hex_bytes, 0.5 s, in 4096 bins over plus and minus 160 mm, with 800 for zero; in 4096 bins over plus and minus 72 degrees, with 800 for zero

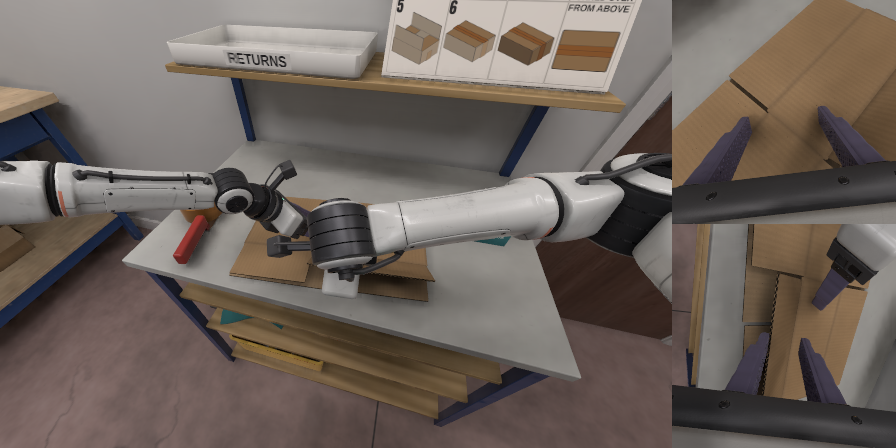R 26 415 307, 8 85 52, 14 -52 84, 40. L -42 466 448, 52 75 40, 63 -1 -78, 89. Base. Head 3 46. Camera 1295, 0 71 70, 100 0 0

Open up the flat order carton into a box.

7E095A7FE7FF854807B0D8008008008008008004CB800800800800800
